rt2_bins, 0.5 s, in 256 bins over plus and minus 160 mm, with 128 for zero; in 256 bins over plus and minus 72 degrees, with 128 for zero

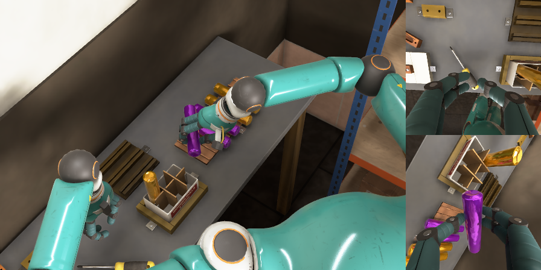R 449 219 167, 25 51 -83, 12 83 55, 26, tips 0 -22 145, 12 21 146, -12 21 146. L 277 460 158, 0 0 -100, 64 -77 -1, 13, tips 0 16 146, 12 -15 146, -12 -14 147. Base. Camera -278 298 1190, 58 -8 -81, -22 -97 -6

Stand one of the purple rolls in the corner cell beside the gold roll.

0 94 146 165 174 191 92 232 128 129 128 128 127 128 128 127 128 128 128 128 128 128 128 226 128 128 128 128 128 128 128 128 128 128 128 128
